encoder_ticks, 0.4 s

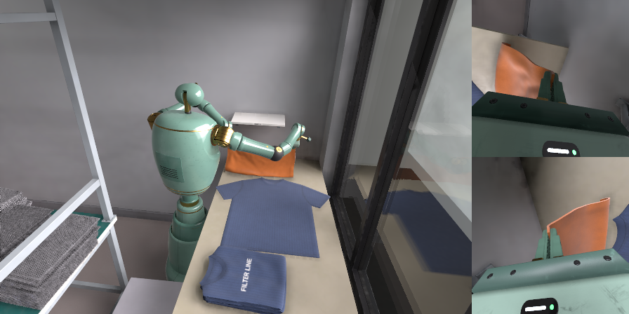R joints 51 56 -24 70 99 -90 -89, 589 -500 1013, 49 20 -85, -79 -30 -53, 3. L joints 113 -11 -114 98 108 -98 72, 422 -61 1010, 49 20 -85, 79 31 53, 3. Torso joints 364. Base. Camera -1191 -948 1877, 79 40 -47, 46 -89 1
2630,2685,1772,2840,3169,1025,1039,3,3331,1918,747,3167,3276,938,2872,3,364,0,0,2048

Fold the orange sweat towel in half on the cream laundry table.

2618,2616,1788,2764,3102,1143,944,0,3281,1909,682,3123,3180,953,2875,0,364,0,0,2048
